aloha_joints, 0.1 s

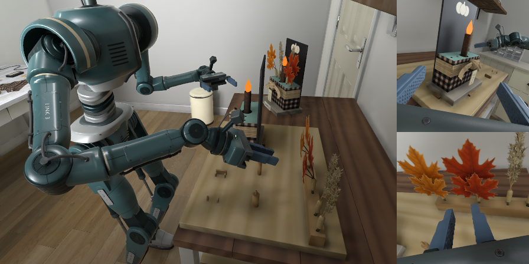R joints 34 49 -48 104 -161 35 40, 602 -214 155, 87 28 -41, 32 -95 4, 26. L joints -18 19 23 112 110 -68 101, 388 243 164, 58 -82 1, -82 -58 -1, 110. Torso joints 450. Base. Camera 594 -761 545, -27 82 -50, 96 27 -7
[-0.308, 0.332, 0.402, 1.953, 1.926, -1.187, 1.766, 1.00, 0.602, 0.858, -0.834, 1.807, -2.816, 0.604, 0.704, 0.24, 0.450, 0.000, 0.000, 0.000]

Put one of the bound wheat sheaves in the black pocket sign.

[-0.307, 0.332, 0.402, 1.953, 1.926, -1.187, 1.766, 1.00, 0.570, 0.794, -0.745, 1.672, -2.868, 0.616, 0.722, 0.24, 0.450, 0.000, 0.000, 0.000]
